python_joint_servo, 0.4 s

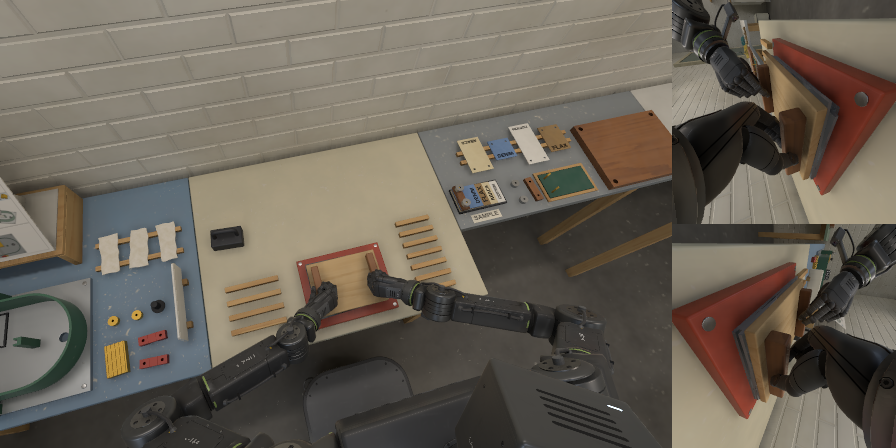R joints 16 49 -63 122 -4 -30 -20, 414 -77 879, 79 0 -61, 0 100 0, 6, tips 12 27 104, 13 54 105, 6 38 53, -8 36 47, -18 35 43. L joints 32 53 -82 122 -17 -32 2, 415 82 880, 79 0 -61, 0 100 0, 14, tips 12 -24 104, 17 -51 105, 5 -51 105, -9 -36 47, -18 -35 42. Torso joints 803. Base. Camera 192 146 1830, 38 -15 -91, -26 -96 5
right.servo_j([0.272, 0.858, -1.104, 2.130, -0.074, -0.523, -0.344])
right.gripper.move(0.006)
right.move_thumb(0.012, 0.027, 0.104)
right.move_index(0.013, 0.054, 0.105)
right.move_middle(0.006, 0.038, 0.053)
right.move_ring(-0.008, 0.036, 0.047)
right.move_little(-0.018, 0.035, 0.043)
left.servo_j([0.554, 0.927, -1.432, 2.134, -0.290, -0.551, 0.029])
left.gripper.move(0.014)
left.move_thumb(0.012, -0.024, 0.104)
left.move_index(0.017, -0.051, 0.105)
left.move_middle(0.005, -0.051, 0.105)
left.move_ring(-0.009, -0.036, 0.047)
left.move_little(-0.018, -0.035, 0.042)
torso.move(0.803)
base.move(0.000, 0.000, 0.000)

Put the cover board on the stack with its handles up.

right.servo_j([0.285, 0.868, -1.105, 2.151, -0.057, -0.541, -0.347])
right.gripper.move(0.010)
right.move_thumb(0.013, 0.024, 0.104)
right.move_index(0.012, 0.057, 0.105)
right.move_ring(-0.009, 0.035, 0.048)
left.servo_j([0.575, 0.937, -1.439, 2.157, -0.262, -0.567, 0.016])
left.gripper.move(0.020)
left.move_thumb(0.013, -0.020, 0.104)
left.move_index(0.017, -0.054, 0.105)
left.move_middle(0.005, -0.054, 0.105)
